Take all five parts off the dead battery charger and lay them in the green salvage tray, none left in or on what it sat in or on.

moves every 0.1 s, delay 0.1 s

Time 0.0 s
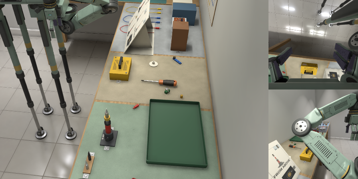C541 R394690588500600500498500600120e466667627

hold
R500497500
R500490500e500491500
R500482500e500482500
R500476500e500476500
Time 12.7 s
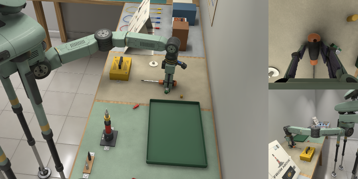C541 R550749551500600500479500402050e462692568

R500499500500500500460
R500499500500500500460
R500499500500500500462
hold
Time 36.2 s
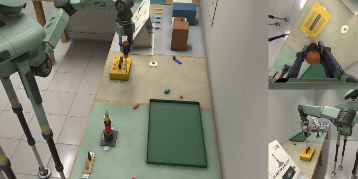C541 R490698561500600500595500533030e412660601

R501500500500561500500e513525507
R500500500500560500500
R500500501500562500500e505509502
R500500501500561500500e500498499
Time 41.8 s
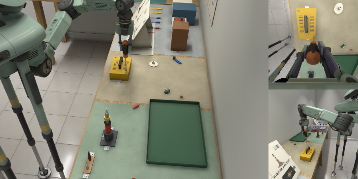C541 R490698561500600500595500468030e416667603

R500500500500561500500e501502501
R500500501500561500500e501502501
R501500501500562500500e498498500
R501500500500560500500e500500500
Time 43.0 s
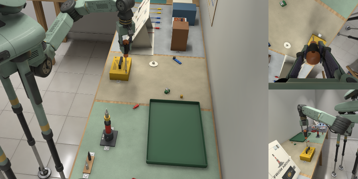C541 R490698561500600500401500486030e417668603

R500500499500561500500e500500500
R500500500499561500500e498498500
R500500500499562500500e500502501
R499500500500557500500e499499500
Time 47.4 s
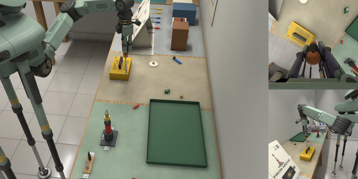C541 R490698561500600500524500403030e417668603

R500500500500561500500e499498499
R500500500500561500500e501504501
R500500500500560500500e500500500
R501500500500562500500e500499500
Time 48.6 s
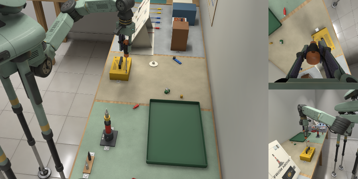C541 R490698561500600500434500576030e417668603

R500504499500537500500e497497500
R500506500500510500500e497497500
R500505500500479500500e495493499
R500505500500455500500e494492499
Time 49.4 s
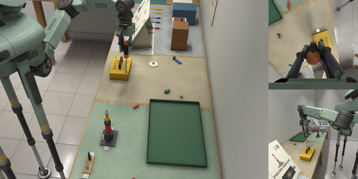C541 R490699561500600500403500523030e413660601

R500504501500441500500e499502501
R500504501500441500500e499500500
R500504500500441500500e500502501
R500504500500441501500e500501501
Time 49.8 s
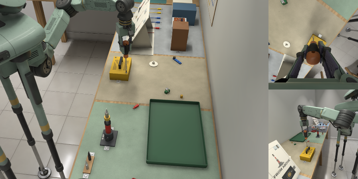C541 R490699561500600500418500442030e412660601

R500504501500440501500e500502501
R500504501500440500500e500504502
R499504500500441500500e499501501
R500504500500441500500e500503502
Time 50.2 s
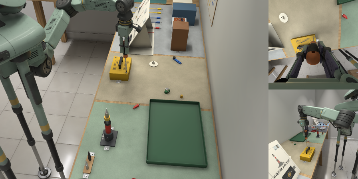C541 R490699561500600500490500401030e412660601

R500504500500441500500e499500501
R500504500500445500500e501504502
R500504500500464500500e501505502
Re501505502
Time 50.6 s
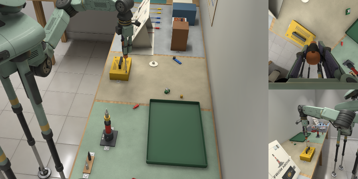C541 R490699561500600500558500418030e412660602

hold
R500504500500499500500
hold
hold
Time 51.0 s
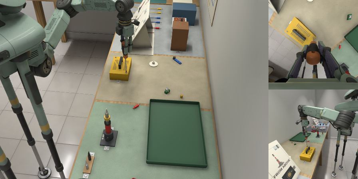C541 R490699561500600500560500420030e412661602

R499492503500502500500
R498480505500507500500
R496477508500524500500
R495482511500543500500
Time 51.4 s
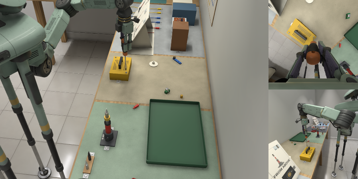C541 R489694563500600500553500415030e412660601

R494487516500554501500
R492489519500557501500e495508506
R491491519500557500500e490502505
R491493519500557500500e486500505
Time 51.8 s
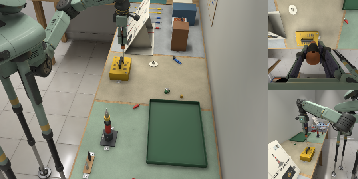C541 R486688570500600500468500405030e410664604

R491496520500557500500e486500505
R491498520500557500500e485499505
R491499520500558500500e484498504
R491501520500558500500e483497503
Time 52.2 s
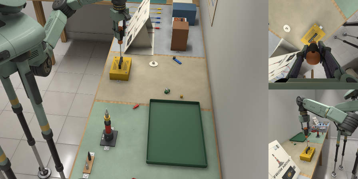C541 R482687579500600500409500459030e404664606

R491503520500558500500e485502505
R491504520500558500500e486503505
R491507519500557500500e484501504
R491510519500557500500e485505505
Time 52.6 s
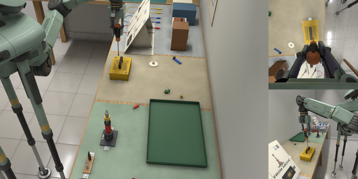C541 R478689587500600500408500540030e398664608

R492511517500553500500e486505505
R494511514500545500500e490507505
R495509511500535500500e490500502
R496506508500526500500e492498500
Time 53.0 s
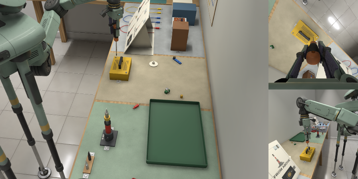C541 R475694593500600499452500588030e393666610

R498503505501518500500e495499500
R499502503501511500500
R499501501500505500500
hold
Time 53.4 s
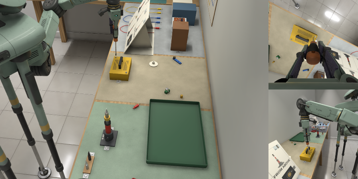C541 R474695595500600500470500595030e391667610

hold
R500500500500500500500
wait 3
R499504505
R499508509
R499509508
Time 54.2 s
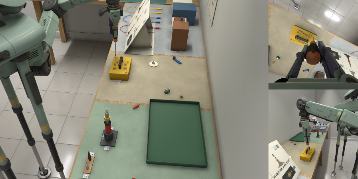C541 R474697597500600500470500595030e391668610

R499508505
R499508502
R500507500
R500504500
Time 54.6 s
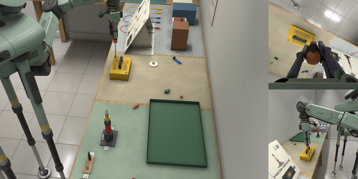C541 R473700598500600500470500595030e390670611

R500502500
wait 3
R500501500
R499500500500496500500
R499502500500476500500
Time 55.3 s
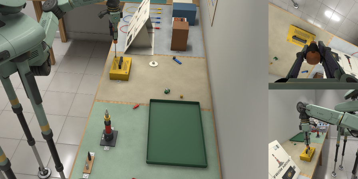C541 R473700598500600500470500595030e390670611

R500504500500453500500
R500504500500442501500
R500504501499439501500e493479491
R500505501499439501500e494484493
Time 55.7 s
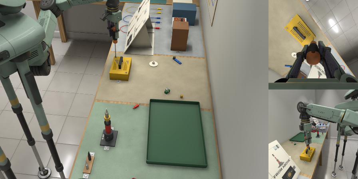C541 R473700598501600500424500564030e387665610

R500505500500439501500e497493497
R500504500500439501500e501501500
R500503500499439501500e500500500
R499503501499438501500e500502501
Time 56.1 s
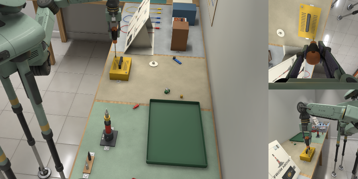C541 R473700598501600501405501470030e386660607

R499503500499439501500e500501501
R499503500499438501500e500502501
R499503499499443501500e500500500
R499503499500463501500
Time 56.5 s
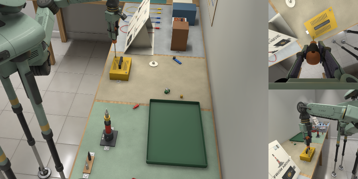C541 R473700598501600500462500407030e385660607

R500503499499486501500
R500503500499497501500
hold
hold
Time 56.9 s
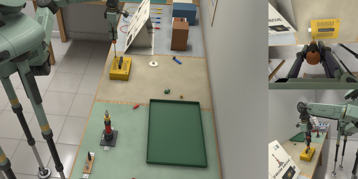C541 R473700598500600501484501401030e385659607

R500504500499476501500e502507503
R501505501499451501500e502504502
R501505501499441500500e501504502
R500505500500438500500e500502501
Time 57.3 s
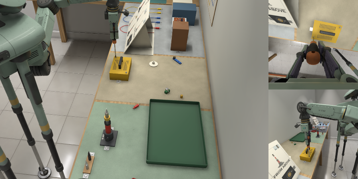C541 R473700598500600500528500404030e386660607

R500505500500439500500e499502501
R500505500500438500500e500502501
R501505500500438500500e499500500
R501505500500438500500e500503501
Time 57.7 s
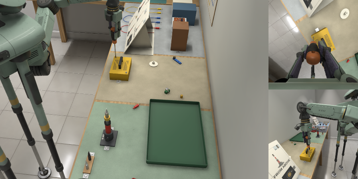C541 R473700598500600500587500451030e386660607

R501505500500438500500e499500500
R501505500500439500500e500502501
R501505500500439500500e498496498
R501505500500442500500e496488494
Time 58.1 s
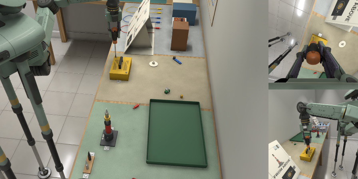C541 R473700598500600500593500537030e386660607

R500505500500463500500e496489495
hold
hold
hold
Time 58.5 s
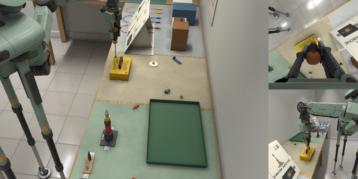C541 R473700598500600500560500580030e385656605

R500500501
R500496501500504501500
R500495501500524500500
R500496500500547500500
R500499500500559500500
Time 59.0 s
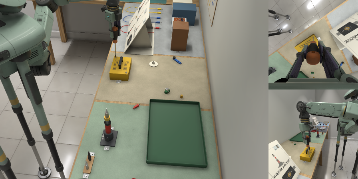C541 R473699598500600500576500565030e386659607

R500500500500562500500
R500500500500561500500e509524510
R500500500500561500500e508519507
R501501501500560500500e503507502
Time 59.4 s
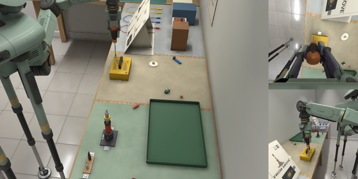C541 R473699598500600500598500482030e389668611

R500500501500562500500e501503501
R500499500500561500500e500500500
R500500500500560500500e498497499
R501500500500562500500e499497499
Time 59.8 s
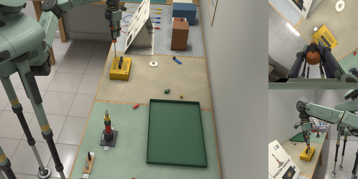C541 R473699598500600500547500412030e389668611

R500500500500561500500e499499500
R500500500499561500500e501503501
R500500500499561500500e500501500
R501500500500562500500e501501500
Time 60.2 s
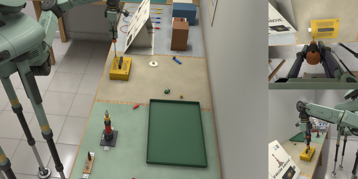C541 R473699598500600500472500404030e389668611

R501499500500561499500e499497499
R500499499500560500500e500502501
R500500500500562500500e499497499
R500501500500563500500
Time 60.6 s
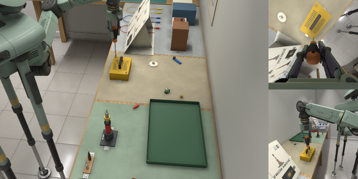C541 R473698598500600500408500461030e389668611

R500499500500561500500e500500500
R500500499500562500500e501502501
R500500499500557500500e498497499
R500504499500536500500e497497499
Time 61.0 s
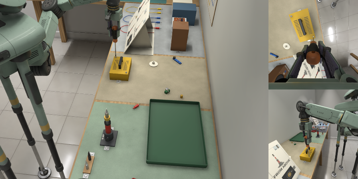C541 R473699598500600500418500557030e389668611

R499506500500510500500e496497499
R500506500500478500500e495492497
R500504501500453500500e495492497
R500504501500441501500
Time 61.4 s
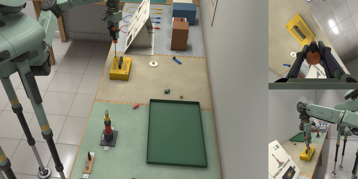C541 R473700598500600500417500556030e388665610

R500504501499438501500
R500504500500438500500e495487494
R500504500500438500500e497494497
R500504501499438501500e500502501
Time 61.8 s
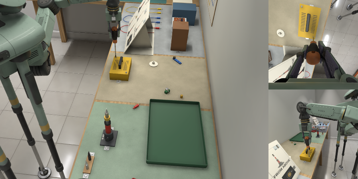C541 R473700598500600500402500483030e386660608

R500504501499438500500e499500500
R500504500500438500500e500502501
R500504500500438500500e500501501
R500504500500437500500e500502501
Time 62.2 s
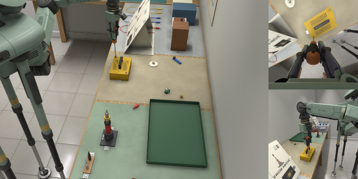C541 R473700598500600500462500407030e386660607

R500504500500438500500e500503501
R500504500500437500500e499500500
R500504500500437500500e499502501
R500504500500437500500e499500500
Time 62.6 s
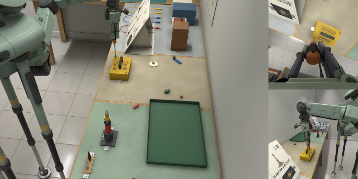C541 R473700598500600500548500412030e386660607

R501504500500439500500e500502501
R501504500500438500500e500501501
R501504500500438500500e499500500
R500504500500437500500e498500500
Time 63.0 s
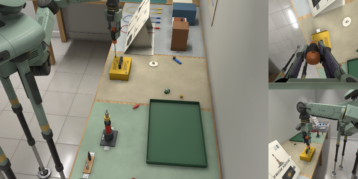C541 R473700598500600500596500471030e386660607

R500504500500437500500e500505503
R501504500500438500500e499498499
R501504500500442501500e497488494
R500505500500463500500
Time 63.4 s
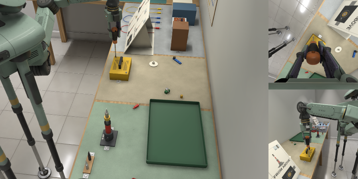C541 R473700598500600499576500565030e385657606

R500505500501486500500
hold
R501505501500499501500
hold
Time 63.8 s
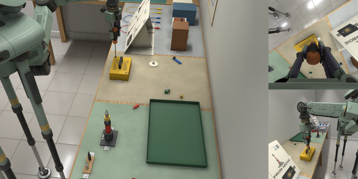C541 R473700598500600500560500580030e385656605

R500504501
R500500501
R500496501500503500500
R500495500500524500500
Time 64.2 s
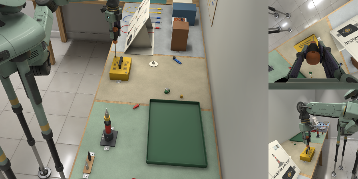C541 R473700598500600499560501580030e385656605

R499496500501547500500
R500499500500558500500
R500500500500561500500e508525511
R500500500500562500500
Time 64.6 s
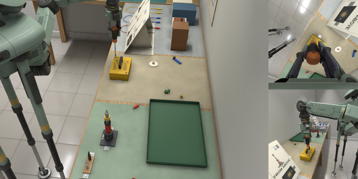C541 R473698598500600500597500525030e387664609

R500500501500561500500e507518507
R500500500500560500500e503505502
R500500500500560500500e499498499
R500500500500562500500e500500500
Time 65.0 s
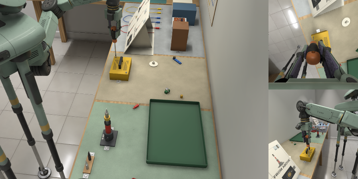C541 R473698598500600500581500441030e389668611

R500500501500562500500e500499500
R501500501500561500500e500500500
R500500500500562500500e500500500
R500500500499560500500e501502501
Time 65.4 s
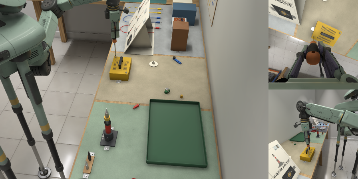C541 R473698598500600500504500400030e389668611

R501500500499560500500e500500500
R501500500500561500500e501501500
R500499499500562500500e499498499
R500499499500561500500e501501500
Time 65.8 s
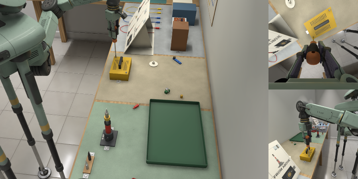C541 R473699598500600500425500433030e389668611

R500500500500561500500e499498499
R500500500500560500500e501502501
R500500499500561500500e499499500
R500500499499562500500e500500500
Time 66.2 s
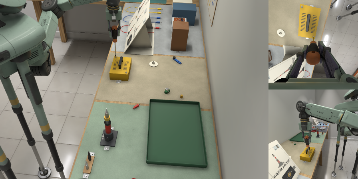C541 R473698598500600500401500516030e390668611

R500500500500558500500e498495498
R500503500500537500500
R500507500500510500500
R500507500500478500500
